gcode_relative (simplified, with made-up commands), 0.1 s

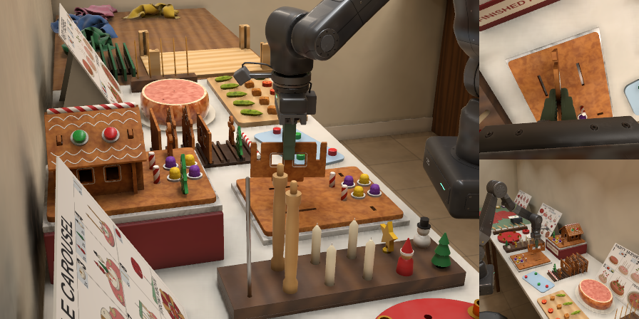R 506 190 122, 0 0 -100, 6 -100 0, 6. Base. Camera 562 1266 580, 3 -91 -40, -100 -3 0

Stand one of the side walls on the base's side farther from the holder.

G91 G1 X-6.1 Y10.1 Z-5.1 A0.0 B-0.1 C3.1 S6.9
